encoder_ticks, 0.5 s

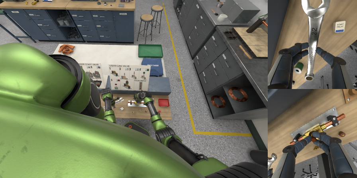R joints -44 11 67 36 -54 117, 395 152 881, 0 0 -100, 2 -100 0, 1, tips 0 -9 145, 12 9 146, -12 8 147. L joints 44 -18 97 5 -110 10, 240 371 874, 8 13 -99, -58 -80 -16, 16, tips 0 17 145, 12 -17 146, -12 -17 146. Torso joints 832. Base. Head 29 63. Camera 88 32 1818, 40 22 -89, 48 -88 0
1552,2174,2808,2459,1432,3378,1,0,-9,145,12,9,146,-12,8,147,2551,1847,3154,2103,797,2167,16,0,17,145,12,-17,146,-12,-17,146,832,0,0,2048,2372,2766

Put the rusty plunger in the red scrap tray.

1555,2152,2901,2430,1374,3416,0,0,-6,144,12,7,145,-12,5,146,2551,1846,3156,2103,796,2167,2,0,-10,131,12,6,136,-12,8,134,832,0,0,2048,2372,2766
